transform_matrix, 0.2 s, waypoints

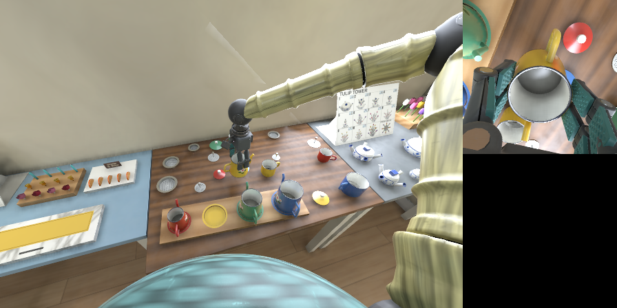R 636 -51 944, 0 0 -100, 93 37 0, 69. Base. Camera 131 -2 1489, 70 -2 -71, -3 -100 0
matrix: -0.367 0.930 0.004 0.636 0.930 0.367 -0.003 -0.051 -0.004 0.002 -1.000 0.944; gripper: 0.069
base: 0.000 0.000 0.000

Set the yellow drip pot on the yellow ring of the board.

matrix: -0.515 0.857 -0.005 0.613 0.857 0.515 -0.002 -0.039 0.000 -0.005 -1.000 0.944; gripper: 0.059
